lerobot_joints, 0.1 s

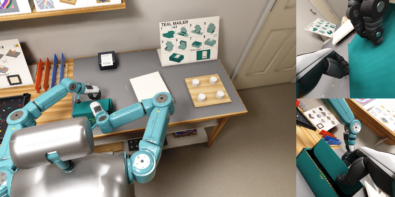R joints 97 31 -104 131 14 -80 96, 492 -27 915, 39 13 -91, 86 29 41, 41, tips 15 19 124, 21 75 125, 4 74 125. L joints 89 12 -85 59 92 -51 -23, 623 -12 849, 0 0 -100, -42 91 0, 0, tips 15 -43 124, 21 -54 125, 4 -50 125. Torso joints 232. Base. Camera -142 -230 1887, 57 -8 -82, -14 -99 0
{"right_j1.pos": 97.1, "right_j2.pos": 30.7, "right_j3.pos": -104.4, "right_j4.pos": 131.4, "right_j5.pos": 13.9, "right_j6.pos": -79.9, "right_j7.pos": 96.0, "right_grip.pos": 43, "right_thumb_x.pos": 15.5, "right_thumb_y.pos": 18.8, "right_thumb_z.pos": 124.2, "right_index_x.pos": 21.4, "right_index_y.pos": 75.4, "right_index_z.pos": 125.4, "right_middle_x.pos": 4.0, "right_middle_y.pos": 74.2, "right_middle_z.pos": 125.2, "left_j1.pos": 89.0, "left_j2.pos": 11.6, "left_j3.pos": -85.1, "left_j4.pos": 59.0, "left_j5.pos": 91.9, "left_j6.pos": -51.1, "left_j7.pos": -22.7, "left_grip.pos": 0, "left_thumb_x.pos": 15.2, "left_thumb_y.pos": -43.5, "left_thumb_z.pos": 123.8, "left_index_x.pos": 21.5, "left_index_y.pos": -53.9, "left_index_z.pos": 125.3, "left_middle_x.pos": 4.5, "left_middle_y.pos": -49.5, "left_middle_z.pos": 125.2, "t1.pos": 232.5, "forward.pos": 0.0, "left.pos": 0.0, "turn_left.pos": 0.0}

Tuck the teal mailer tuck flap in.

{"right_j1.pos": 94.4, "right_j2.pos": 31.2, "right_j3.pos": -106.9, "right_j4.pos": 132.5, "right_j5.pos": 5.6, "right_j6.pos": -80.6, "right_j7.pos": 97.4, "right_grip.pos": 27, "right_thumb_x.pos": 15.2, "right_thumb_y.pos": 24.3, "right_thumb_z.pos": 123.5, "right_index_x.pos": 21.4, "right_index_y.pos": 73.0, "right_index_z.pos": 125.3, "right_middle_x.pos": 4.0, "right_middle_y.pos": 72.6, "right_middle_z.pos": 125.2, "left_j1.pos": 89.0, "left_j2.pos": 11.6, "left_j3.pos": -85.1, "left_j4.pos": 59.1, "left_j5.pos": 91.9, "left_j6.pos": -51.1, "left_j7.pos": -22.6, "left_grip.pos": 0, "left_thumb_x.pos": 15.2, "left_thumb_y.pos": -45.5, "left_thumb_z.pos": 122.4, "left_index_x.pos": 21.8, "left_index_y.pos": -52.6, "left_index_z.pos": 124.3, "left_middle_x.pos": 4.6, "left_middle_y.pos": -48.7, "left_middle_z.pos": 124.8, "t1.pos": 232.4, "forward.pos": 0.0, "left.pos": 0.0, "turn_left.pos": 0.0}
